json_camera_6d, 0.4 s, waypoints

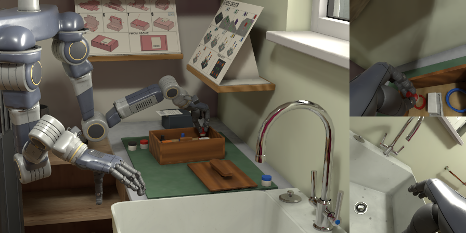R -136 194 1415, 33 92 19, 93 -29 -22, 96, tips 15 -12 123, 21 106 124, 4 106 125, -13 107 122, -28 104 102. L 106 46 2167, 15 91 39, -74 36 -56, 3, tips 15 -37 124, 24 -53 126, 6 -56 125, -10 -42 56, -22 -42 51. Base. Camera 1557, 1 -96 -27
{"right": {"position": [-0.136, 0.194, 1.415], "rotation": [0.152, -0.255, 0.955, 0.931, -0.287, -0.224], "gripper": 0.096, "thumb": [0.015, -0.012, 0.123], "index": [0.021, 0.106, 0.124], "middle": [0.004, 0.106, 0.125], "ring": [-0.013, 0.107, 0.122], "little": [-0.028, 0.104, 0.102]}, "left": {"position": [0.106, 0.046, 2.167], "rotation": [0.653, 0.202, -0.729, -0.742, 0.364, -0.564], "gripper": 0.003, "thumb": [0.015, -0.037, 0.124], "index": [0.024, -0.053, 0.126], "middle": [0.006, -0.056, 0.125], "ring": [-0.010, -0.042, 0.056], "little": [-0.022, -0.042, 0.051]}, "base": [0.000, 0.000, 0.000]}

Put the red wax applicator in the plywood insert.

{"right": {"position": [-0.136, 0.194, 1.414], "rotation": [0.153, -0.254, 0.955, 0.930, -0.289, -0.226], "gripper": 0.096, "thumb": [0.015, -0.012, 0.123], "index": [0.021, 0.106, 0.124], "middle": [0.004, 0.106, 0.125], "ring": [-0.013, 0.107, 0.122], "little": [-0.028, 0.104, 0.102]}, "left": {"position": [0.106, 0.062, 2.172], "rotation": [0.654, 0.209, -0.727, -0.742, 0.368, -0.561], "gripper": 0.000, "thumb": [0.016, -0.048, 0.120], "index": [0.022, -0.047, 0.123], "middle": [0.006, -0.051, 0.122], "ring": [-0.010, -0.041, 0.057], "little": [-0.021, -0.041, 0.052]}, "base": [0.000, 0.000, 0.000]}
